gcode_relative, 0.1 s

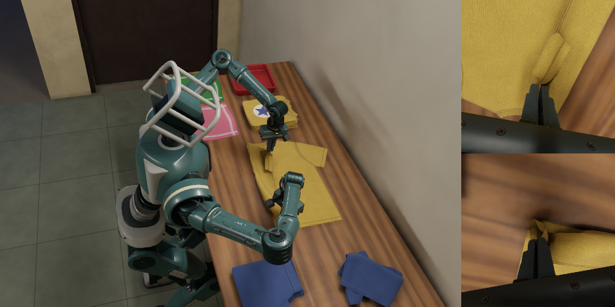R 399 -203 57, -2 1 -100, -44 90 1, 2. L 458 141 79, -4 0 -100, -100 0 4, 3. Base. Camera -114 -1090 1384, 22 67 -71, 96 -26 5

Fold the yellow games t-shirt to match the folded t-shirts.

T1 G91 G1 X1.6 Y-1.6 Z3.0 A0.3 B0.8 C0.7 S0.0
T2 G91 G1 X5.5 Y-0.1 Z4.5 A-0.1 B1.4 C-0.1 S5.2
